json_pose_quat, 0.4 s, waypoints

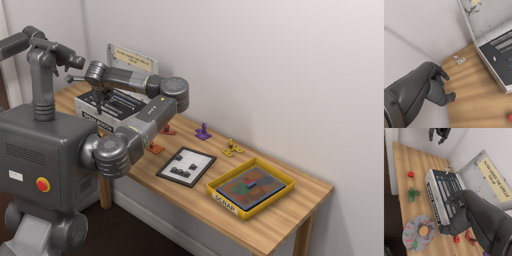R 460 97 139, 1 0 -100, 88 47 1, 59, tips 15 9 124, 24 84 125, 6 84 125, -10 40 66, -21 40 59. L 625 404 154, 0 0 -100, -99 12 0, 23, tips 15 -21 124, 15 -73 125, 6 -43 74, -10 -40 66, -22 -39 60. Base. Camera -887 -891 1087, 77 34 -54, 41 -91 1
{"right": {"position": [0.460, 0.097, 0.139], "rotation": [0.006, 0.515, 0.857, 0.002], "gripper": 0.059, "thumb": [0.015, 0.009, 0.124], "index": [0.024, 0.084, 0.125], "middle": [0.006, 0.084, 0.125], "ring": [-0.010, 0.040, 0.066], "little": [-0.021, 0.040, 0.059]}, "left": {"position": [0.625, 0.404, 0.154], "rotation": [0.003, 0.663, -0.748, 0.001], "gripper": 0.023, "thumb": [0.015, -0.021, 0.124], "index": [0.015, -0.073, 0.125], "middle": [0.006, -0.043, 0.074], "ring": [-0.010, -0.040, 0.066], "little": [-0.022, -0.039, 0.060]}, "base": [0.000, 0.000, 0.000]}

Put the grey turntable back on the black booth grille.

{"right": {"position": [0.418, 0.088, 0.121], "rotation": [0.000, 0.379, 0.926, 0.002], "thumb": [0.015, 0.010, 0.124], "ring": [-0.010, 0.040, 0.065], "little": [-0.021, 0.039, 0.060]}, "left": {"gripper": 0.022, "ring": [-0.010, -0.040, 0.065], "little": [-0.021, -0.039, 0.059]}}
